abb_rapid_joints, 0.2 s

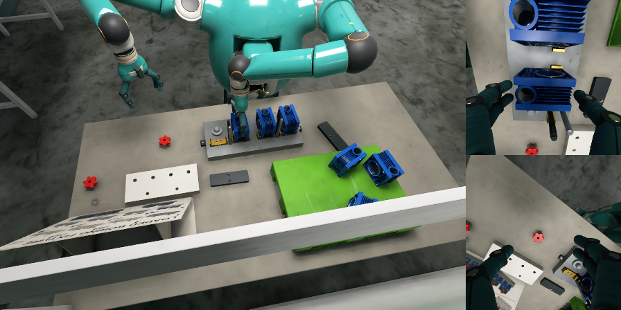R joints 69 113 -48 129 112 -85 -102, 308 -380 223, 0 0 -100, -77 64 0, 95, tips 0 -57 145, 12 56 147, -12 56 147. L joints 112 28 -88 110 -84 74 115, 327 -53 117, 2 1 -100, 98 20 2, 96, tips 0 57 145, 12 -56 146, -12 -56 146. Torso joints 471. Base. Camera 882 -48 822, -50 -3 -87, -4 100 -1
T_ROB_R: MoveAbsJ [68.7,113.0,-48.3,129.0,111.7,-85.2,-101.8], vmax, fine, tool0;
T_ROB_R: g_MoveTo 95.4;
T_ROB_R: Set_thumb [0.0,-56.7,145.3];
T_ROB_R: Set_index [11.5,55.8,146.8];
T_ROB_R: Set_middle [-11.5,55.8,146.7];
T_ROB_L: MoveAbsJ [111.6,28.3,-88.4,110.1,-83.7,74.0,115.0], vmax, fine, tool0;
T_ROB_L: g_MoveTo 96.4;
T_ROB_L: Set_thumb [0.0,57.4,145.2];
T_ROB_L: Set_index [11.5,-56.2,146.0];
T_ROB_L: Set_middle [-11.5,-56.0,146.2];
Set_torso [471.3];
Set_base [0.0,0.0,0.0];

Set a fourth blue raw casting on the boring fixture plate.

T_ROB_R: MoveAbsJ [68.9,113.3,-48.1,129.1,111.9,-85.2,-101.8], vmax, fine, tool0;
T_ROB_R: g_MoveTo 95.7;
T_ROB_R: Set_thumb [0.0,-57.2,145.4];
T_ROB_R: Set_index [11.5,56.6,146.7];
T_ROB_R: Set_middle [-11.5,56.6,146.5];
T_ROB_L: MoveAbsJ [115.4,31.8,-85.8,111.0,-78.6,76.3,112.8], vmax, fine, tool0;
T_ROB_L: g_MoveTo 104.0;
T_ROB_L: Set_thumb [0.0,61.4,145.2];
T_ROB_L: Set_index [11.5,-60.1,146.0];
T_ROB_L: Set_middle [-11.5,-59.9,146.2];
Set_torso [470.5];
